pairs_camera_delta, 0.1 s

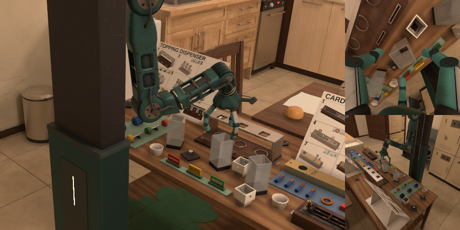R 186 49 1592, -5 89 45, -55 35 -76, 97, tips 0 -57 153, 49 28 153, -49 28 153. Base. Camera 883, 6 -90 -43

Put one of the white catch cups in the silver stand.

position x=-1 y=+8 z=+3 rotation rx=-0.8 ry=-0.3 rz=+0.0 grip=+1 thumb thumb_x=+0 thumb_y=+0 thumb_z=+0 index index_x=+0 index_y=+0 index_z=+0 middle middle_x=+0 middle_y=+0 middle_z=+0 | base forward=+0 left=+0 turn_left=+0.0
